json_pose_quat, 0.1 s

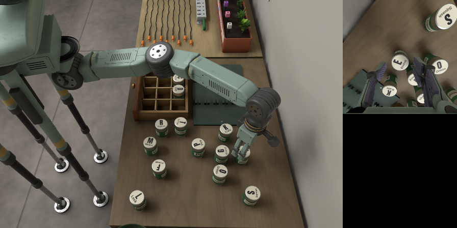R 785 -390 101, -1 0 -100, -82 -57 1, 66. Base. Camera 481 -780 930, 8 57 -82, 98 -19 -3
{"arm": {"position": [0.785, -0.390, 0.101], "rotation": [0.002, 0.886, -0.463, -0.003], "gripper": 0.066}, "base": [0.000, 0.000, 0.000]}

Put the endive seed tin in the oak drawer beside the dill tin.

{"arm": {"position": [0.785, -0.390, 0.099]}}
